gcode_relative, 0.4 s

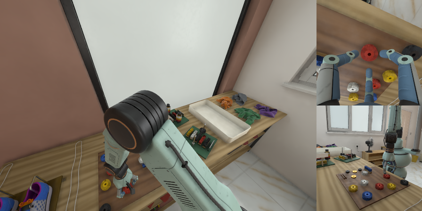R 330 235 64, -1 0 -100, 17 99 -1, 57, tips 0 -36 146, 31 19 146, -32 18 146. Base. Camera 48 171 780, 73 -36 -58, -44 -90 0

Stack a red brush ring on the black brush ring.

G91 G1 X0.0 Y-0.4 Z-30.7 A0.0 B0.0 C0.0 S49.4
M100 (thumb) 0.0 3.7 0.0
M100 (index) -3.1 -2.2 0.0
M100 (middle) 3.5 -2.1 0.0
